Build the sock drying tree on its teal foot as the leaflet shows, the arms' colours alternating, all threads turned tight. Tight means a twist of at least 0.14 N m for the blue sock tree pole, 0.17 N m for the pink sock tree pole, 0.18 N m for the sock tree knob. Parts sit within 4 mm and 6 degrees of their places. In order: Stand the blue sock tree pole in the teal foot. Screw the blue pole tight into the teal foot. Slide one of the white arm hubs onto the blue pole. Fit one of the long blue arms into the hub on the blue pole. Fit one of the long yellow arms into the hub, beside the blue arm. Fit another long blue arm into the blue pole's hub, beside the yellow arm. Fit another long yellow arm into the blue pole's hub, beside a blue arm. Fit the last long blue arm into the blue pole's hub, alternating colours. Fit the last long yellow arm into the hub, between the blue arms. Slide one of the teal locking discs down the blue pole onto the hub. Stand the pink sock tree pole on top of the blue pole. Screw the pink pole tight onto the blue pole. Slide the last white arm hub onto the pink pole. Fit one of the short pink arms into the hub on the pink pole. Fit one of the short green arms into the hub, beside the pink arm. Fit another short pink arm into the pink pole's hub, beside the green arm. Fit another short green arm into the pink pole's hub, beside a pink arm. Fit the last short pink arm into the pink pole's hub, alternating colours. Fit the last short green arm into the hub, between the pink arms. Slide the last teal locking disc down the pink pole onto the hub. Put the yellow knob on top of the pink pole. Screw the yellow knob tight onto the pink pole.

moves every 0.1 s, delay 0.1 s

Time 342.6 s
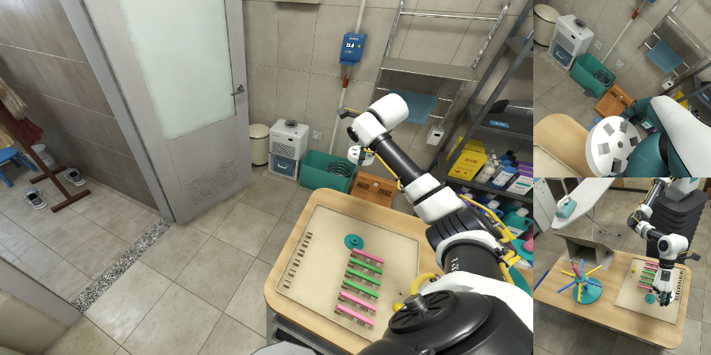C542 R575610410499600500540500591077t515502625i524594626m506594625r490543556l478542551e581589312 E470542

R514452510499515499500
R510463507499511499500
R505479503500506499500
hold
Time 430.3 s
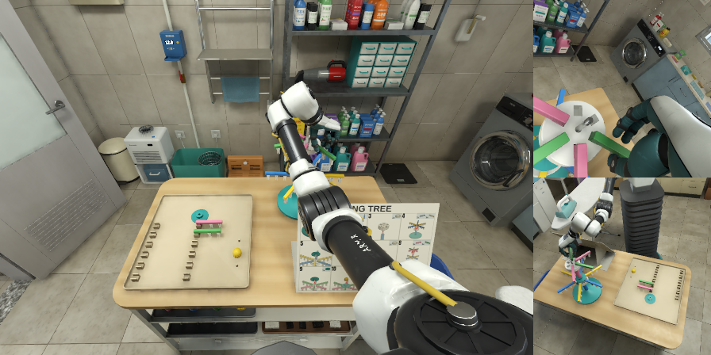C542 R541610416508600497586495551021t515529624i524565626m506564625r490541564l479539558e524593330 E470542

R477463488500490501500r500499501
R463480480500484501500
R454497476500479502500
R453505476500478502500
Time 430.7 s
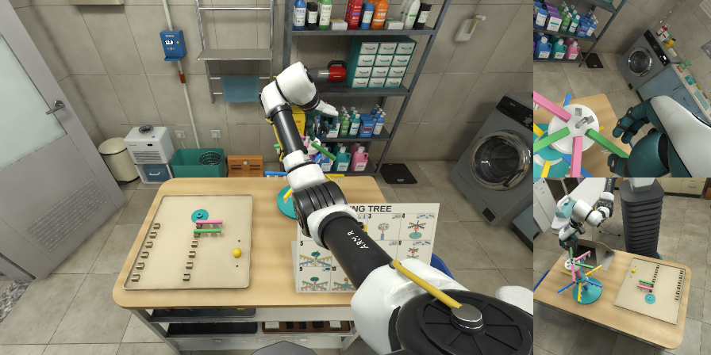C542 R531598412507600499577495563021t515529624i524565626m506564625r490540566l478539560e519594328 E470542

R454517476499479502500
R456528477499480502500
R460540479499482501500
R463546481500483501500
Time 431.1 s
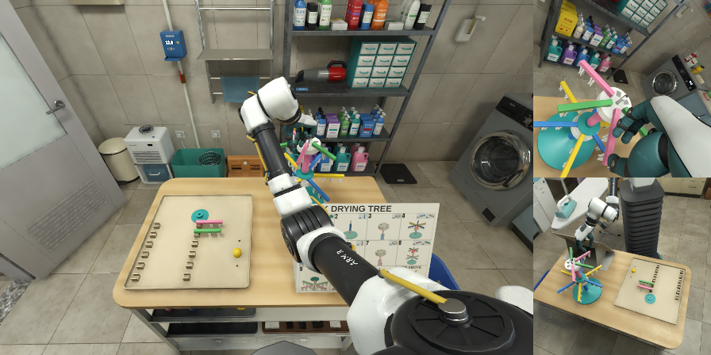C542 R516604405505600500560497580021t515529624i524565626m506564625r490540566l478539560e515603322 E470542

R466549482500484502500
R467549482500485502500
R467549483499485502500
R466549482499485501500
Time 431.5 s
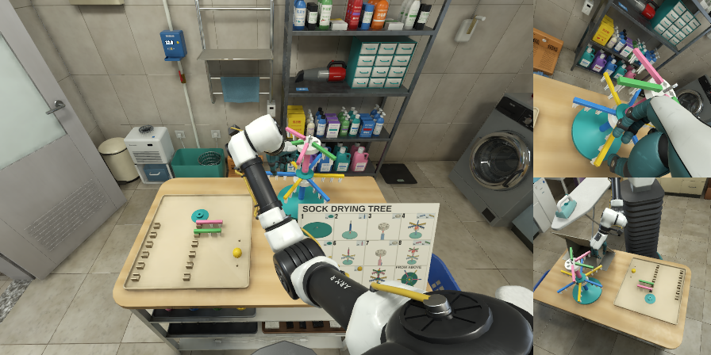C542 R502623398504600500541498591021t515529624i524565626m506564625r490540566l478539560e512615310 E470542

R467548483500485501500
R467549483500485502500
R467550483500485502500
R467549482500485502500
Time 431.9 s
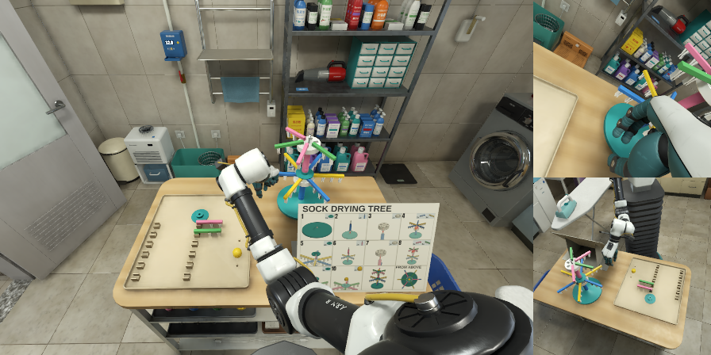C542 R489642393502600500522500598021t515529624i524565626m506564625r490540566l478539560e508622298 E470542

R470543484500487501500
R475535487500489501500
R485521492501493501500
R494509495
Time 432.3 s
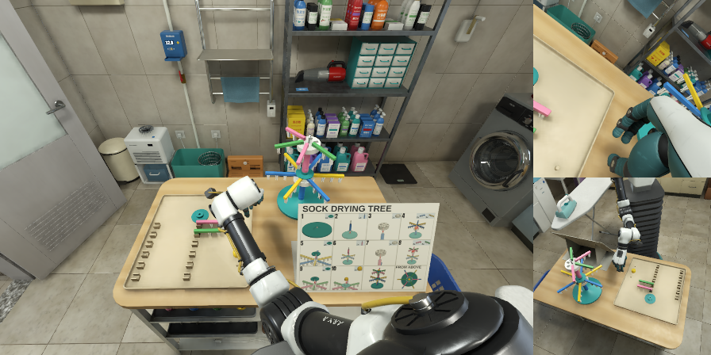C542 R477661387501600500502500600021t515529624i524565626m506564625r490540566l478539560e505626289 E470542

R499500498
hold
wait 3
R500498500
hold
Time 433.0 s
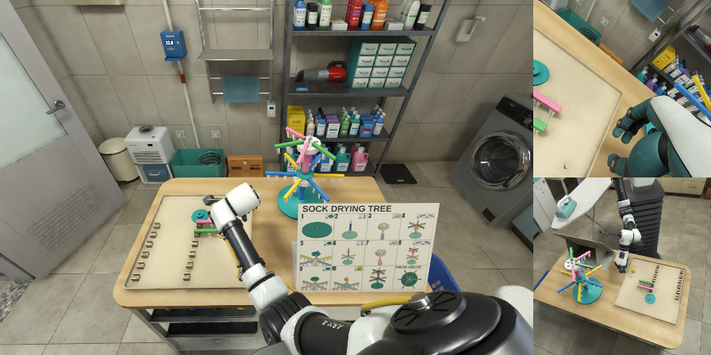C542 R476662386500600500501500600021t515529624i524565626m506564625r490540566l478539560e505626288 E470542

hold
hold
hold
B505505500
B514515501
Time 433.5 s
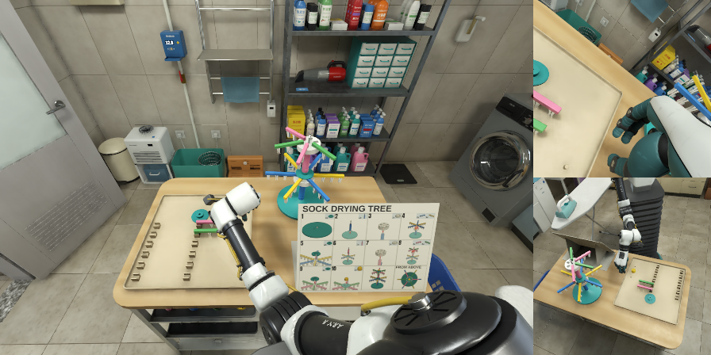C542 R476662387500600500501500600021t515529624i524565626m506564625r490540566l478539560e505626288 E470542

B525526502
B533534502
B538540503
B540542503
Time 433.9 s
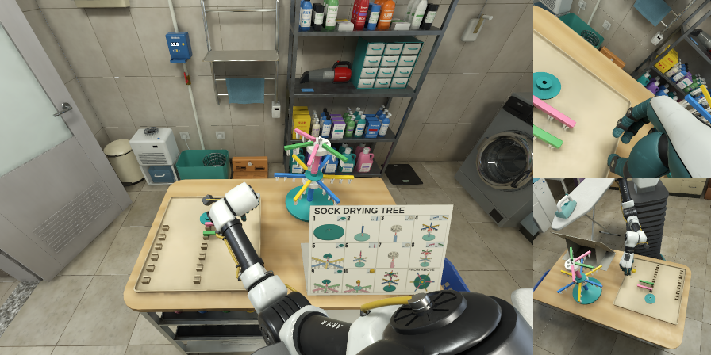C542 R475662387500600501501499600021t515529624i524565626m506564625r490540566l478539560e502625289 E470542

B537539503
B531532502
B521522502
B511511501
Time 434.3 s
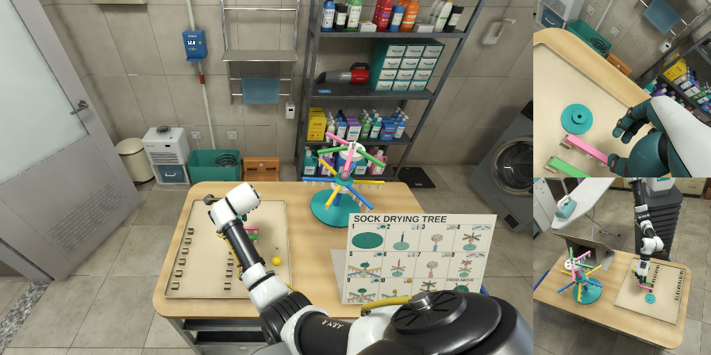C542 R478663386501600500501500600021t515529624i524565626m506564625r490540566l478539560e508626288 E470542

hold
hold
hold
hold
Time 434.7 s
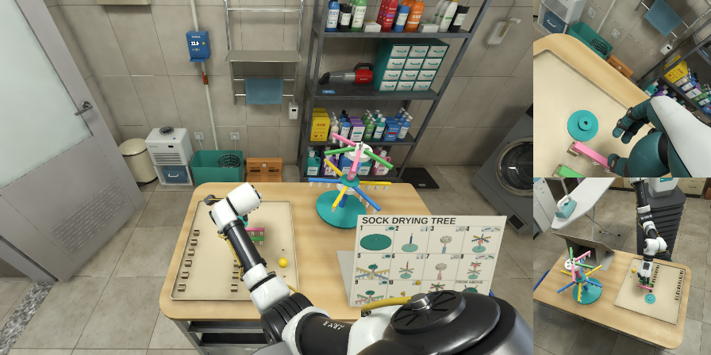C542 R477662386500600500501500600021t515529624i524565626m506564625r490540566l478539560e506626288 E470542

R495499500
hold
hold
hold
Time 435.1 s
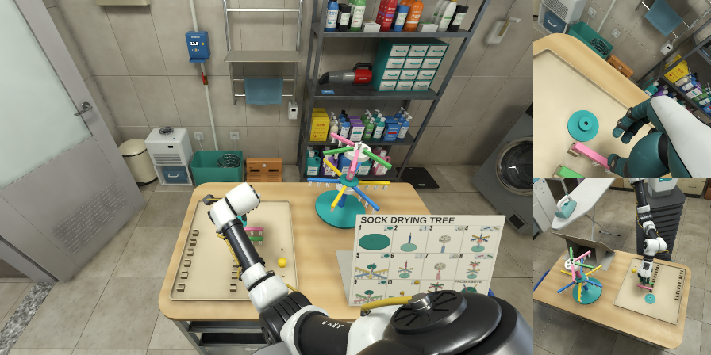C542 R476662387500600500501500600021t515529624i524565626m506564625r490540566l478539560e505626288 E470542

R502514499
R503529500
R502537499
R501530499
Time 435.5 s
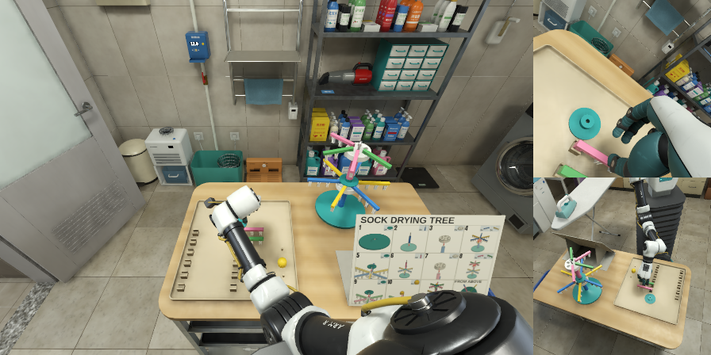C542 R477668387500600500501500600021t515529624i524565626m506564625r490540566l478539560e506626288 E470542

R500518498
hold
hold
R499498499
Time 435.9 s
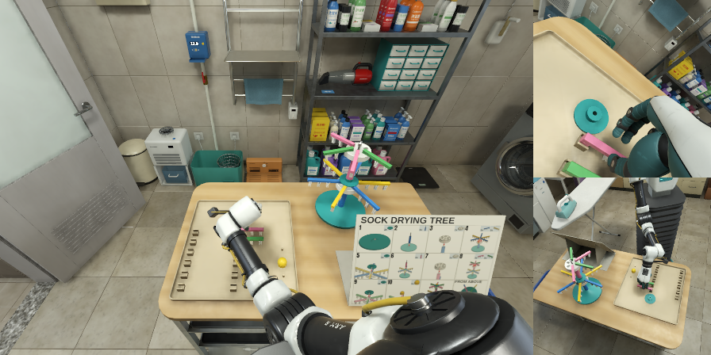C542 R477676387500600500501500600021t515529624i524565626m506564625r490540566l478539560e507627288 E470542

hold
hold
R499509499
R499519499
R500522499
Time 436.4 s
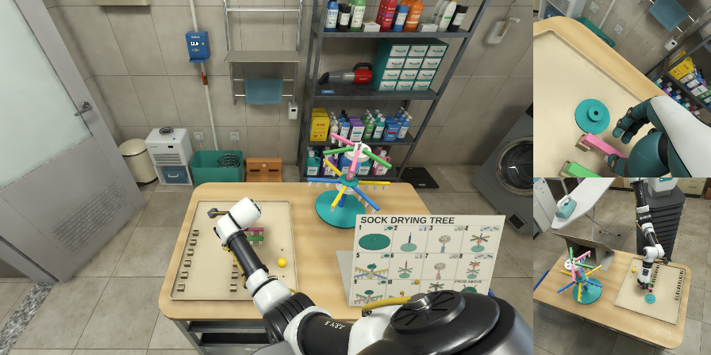C542 R477679387500600500501500600021t515529624i524565626m506564625r490540566l478539560e507626288 E470542

R500516500
R500508499
hold
hold
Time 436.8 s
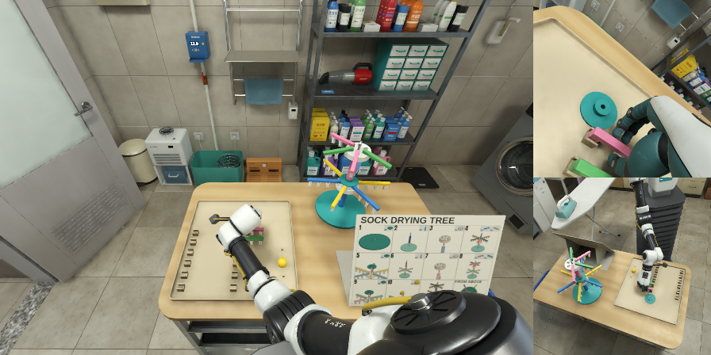C542 R477685387500600500501500600021t515529624i524565626m506564625r490540566l478539560e507626289 E470542

R499498499
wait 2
Rt500505500i500494500m500495500
hold
Rt500505500i500493500m500494500
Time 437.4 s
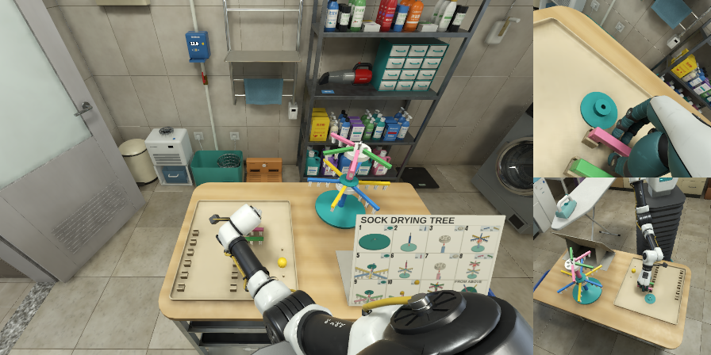C542 R477685387500600500501500600013t515532624i524560626m506561626r490540566l478539560e507626289 E470542

Rt500504500i500493500m500494500
Rt499500500i500498500m500494500
Rt500505498i499496498m500498498
Rt501516494i498492496m500495496r500501498l501500498
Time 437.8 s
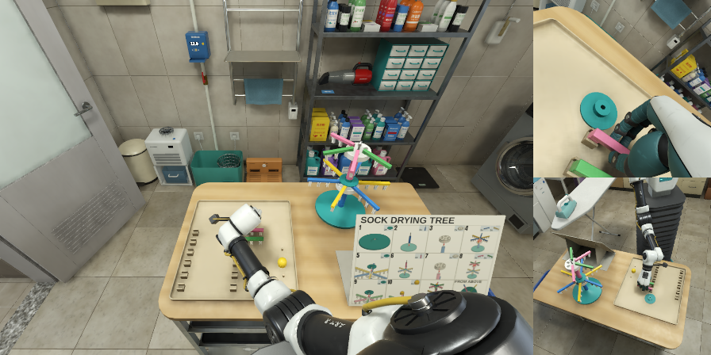C542 R477685387500600500501500600009t515532625i524557626m506556626r490540566l478539560e507626289 E470542

Rt503525490i498488495m499491495r500500497
Rt503526490i497487495m499489495r500500497l501500497
Rt503524491r500500497
Rr500500497l501500498
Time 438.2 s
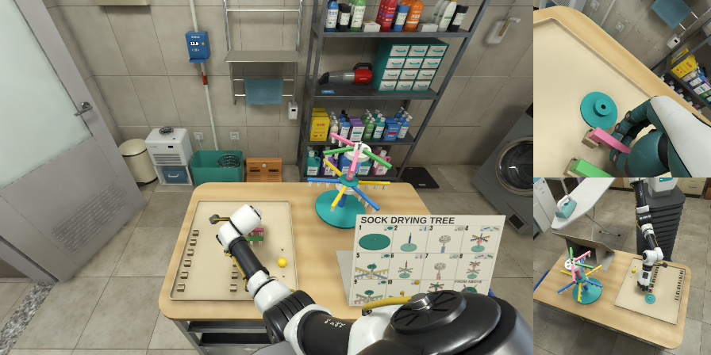C542 R477685387500600500501500600006t515536624i523557626m506557625r490540563l479539557e507626289 E470542

Ri498486494r500500497l500500498
Ri498485494r500500497l500500498
hold
R500495499r500501498l500501498
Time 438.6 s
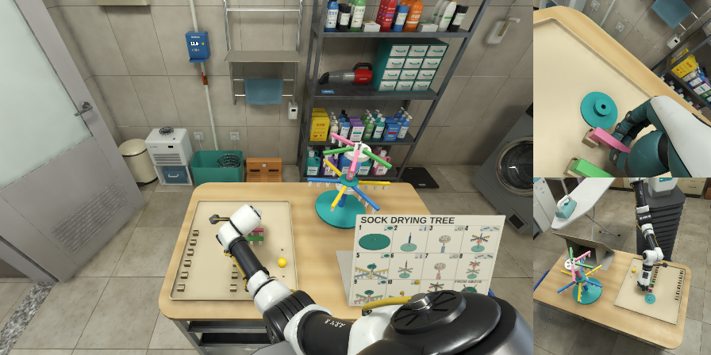C542 R477685387500600500501500600006t515536624i523557626m506557625r490540559l479539554e507626289 E470542

R500490499
R500479499
R500464499t502523490r500501498l500501498
R506451501
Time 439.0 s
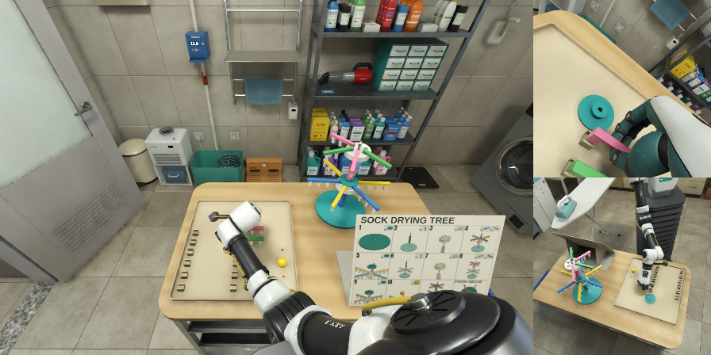C542 R477680387500600500501500600006t515536624i523557626m506557625r490541558l479540552e507626288 E470542

R516446504
R528447507r499502499l500501500
R536450510
R541453511
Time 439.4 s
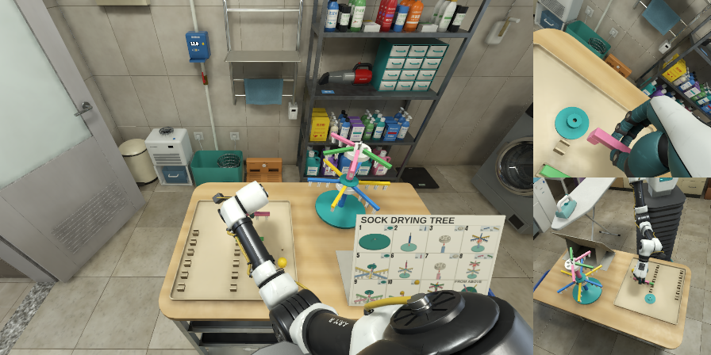C542 R486658390500600501501499600006t515536624i523557626m506557625r490543556l478542551e513627291 E470542

R542454512
R542454511
R542453511500499500500
R541453511
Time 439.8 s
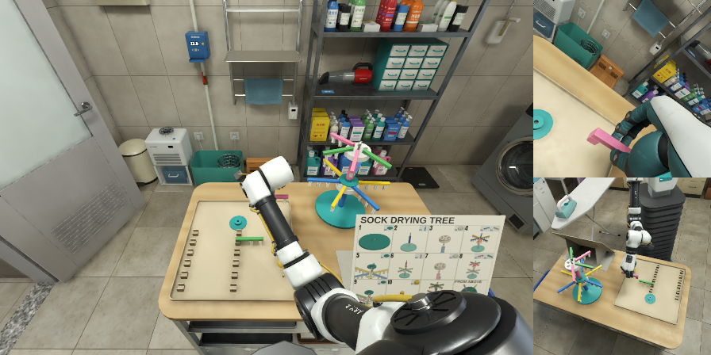C542 R500644394500600501501499600006t515536624i523557626m506557625r490543556l478542551e522625297 E470542

R541453512
R542453511
R542454511499499500500
R542453511
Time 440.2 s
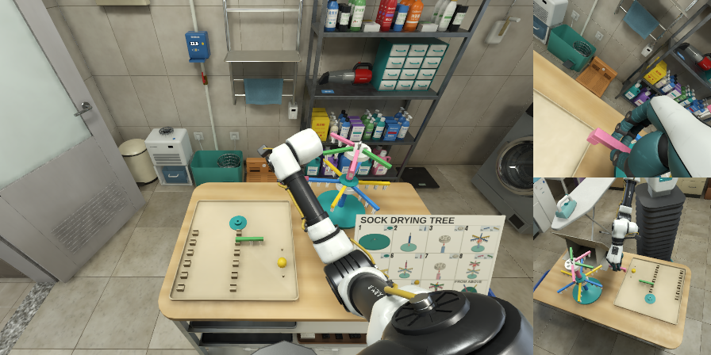C542 R517626398500600500500500600006t515536624i523557626m506557625r490543556l478542551e539619307 E470542

R542454511
R542454511
R542453511
R544456512500499500500
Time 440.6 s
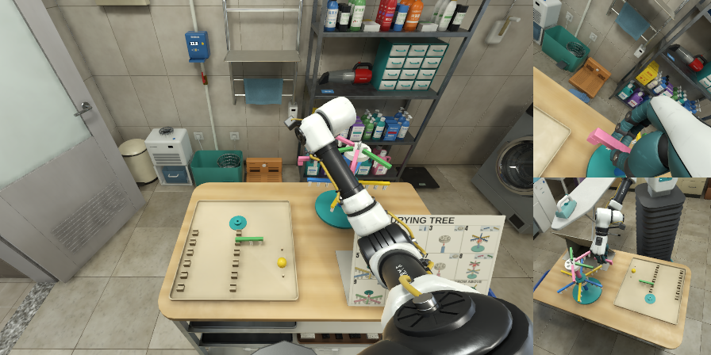C542 R533609403500600500499500600006t515536624i523557626m506557625r490543556l478542551e556607315 E470542

R547460513
R551466514
R553473514501500500500
R556480515501499500500
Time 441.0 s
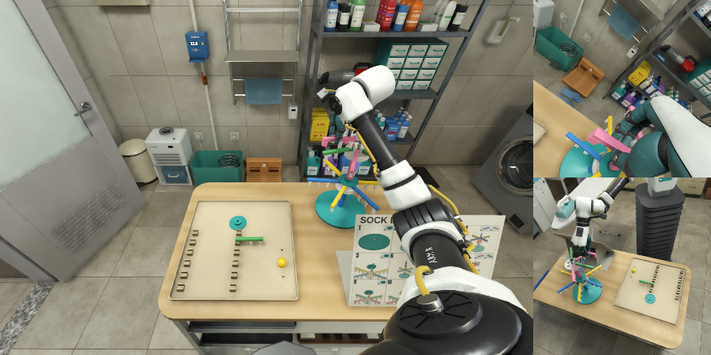C542 R551596408500600499498501600006t515536624i523557626m506557625r490543556l478542551e570592319 E470542

R558486516
R559492516
R558496516
R552498514
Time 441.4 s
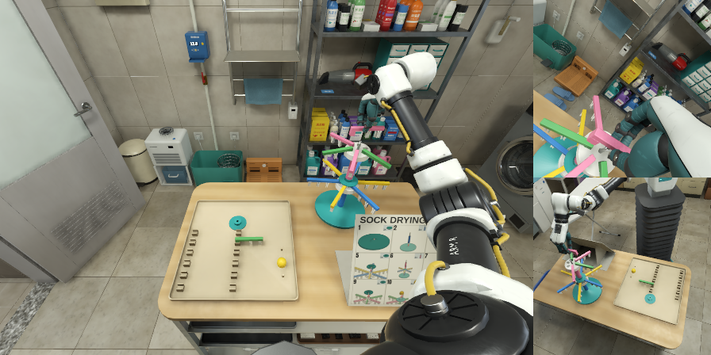C542 R574591415499600500497500600006t515536624i523557626m506557625r490543556l478542551e579580319 E470542

R542498511501499499500
R527499507
hold
hold
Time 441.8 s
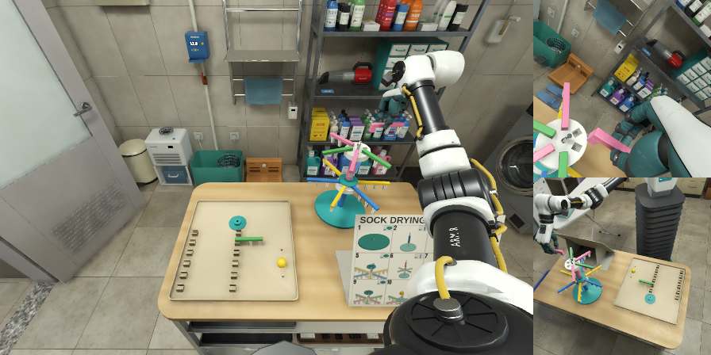C542 R589591419499600500496500600006t514536624i523557626m506557625r490543556l478542551e576575322 E470542

Rt504523491i498486495m499488494
R499498498
hold
hold
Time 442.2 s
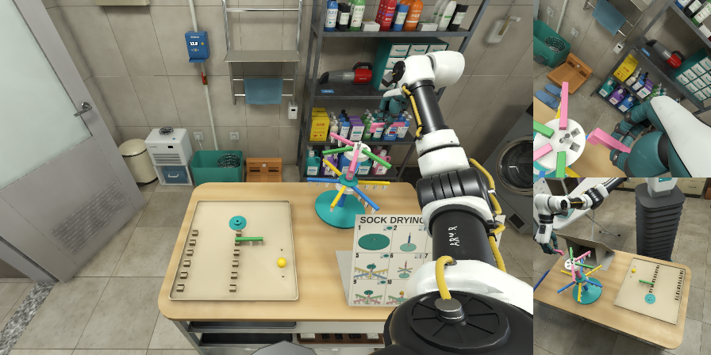C542 R589591419500600500496500600006t515535624i524557626m505557625r490543556l478542551e576575323 E470542

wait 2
R498498497
R498498496
hold
R499498497
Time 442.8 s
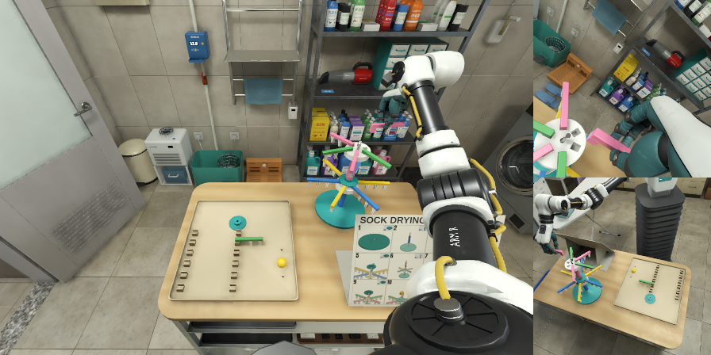C542 R589591419500600500496500600006t515535624i524557626m505557625r490543556l478542551e576575322 E470542

R499498498
hold
R498501498
R496516498502498497500
R493532497505496494500
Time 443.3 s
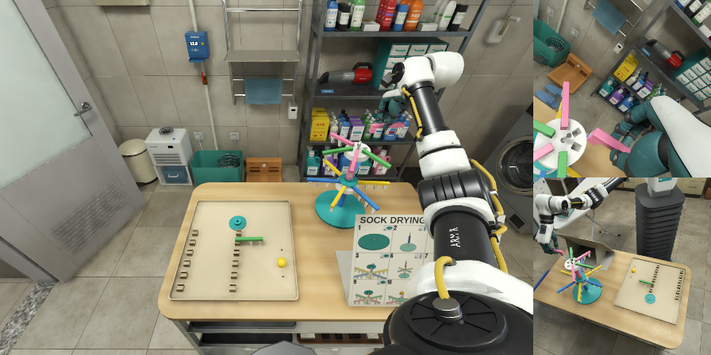C542 R589592419500600501496499600006t515535624i524557626m505557625r490543556l478542551e577575322 E470542

R495537497504496495500
R499529498
R501515499
hold
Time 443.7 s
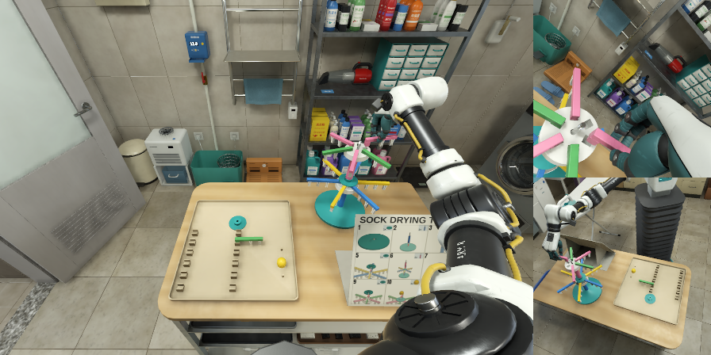C542 R588605419505600505492496600006t515535624i524557626m505557625r490543556l478542551e582580316 E470542

hold
R499498498
hold
R500499498501500500500
R499501498502500499500
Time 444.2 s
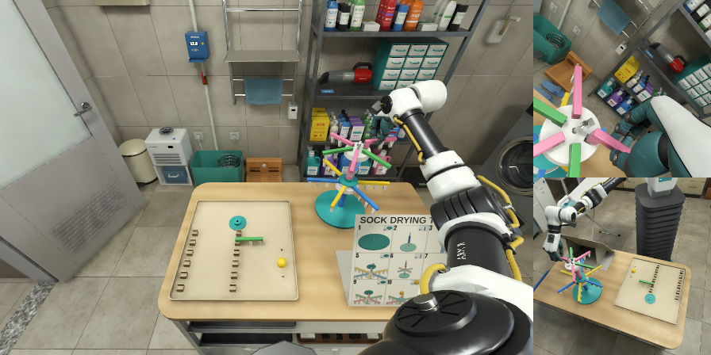C542 R588606419505600505492496600006t515535624i524557626m505557625r490543556l478542551e583580315 E470542

R499503498
R498503498501501499500
R499502498
R498503498t503523491i497486494m501489494
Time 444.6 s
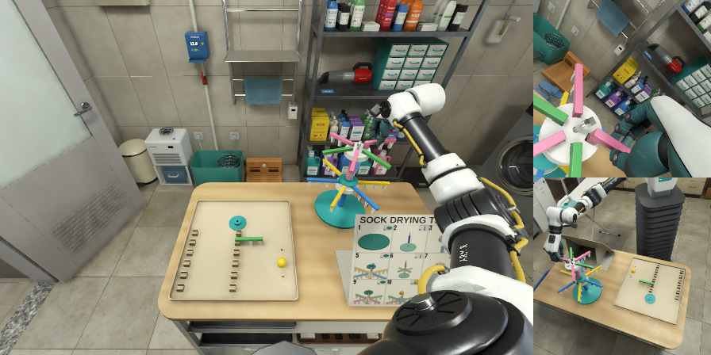C542 R588607419506600506492494600006t515535624i524557626m505557625r490543556l478542551e584580314 E470542

R499502498
hold
hold
hold
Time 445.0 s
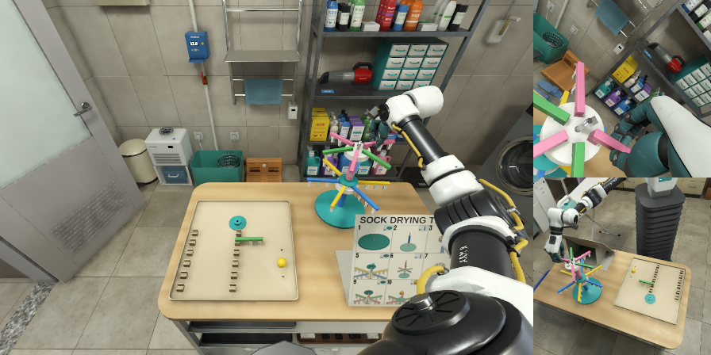C542 R588609419507600506493494600006t515535624i524556626m507557625r490543556l478542551e584581313 E470542

hold
R499502498
R499505499
R499506499
R499504498500501500500
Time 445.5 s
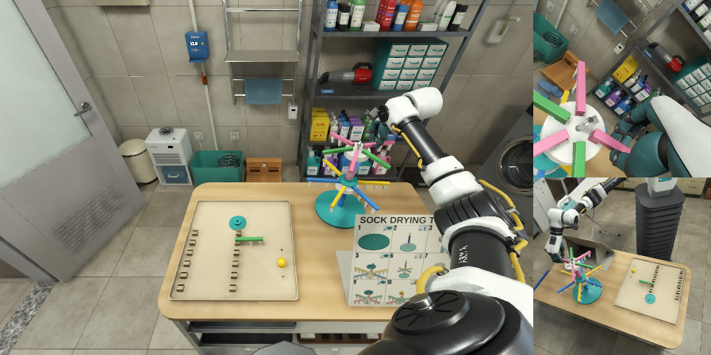C542 R588610419507600506493494600006t515535624i524556626m507557625r490543556l478542551e584581313 E470542

R500502494500507500500
R499500491501514500500
R499498488501519500500
R498498488500520500500
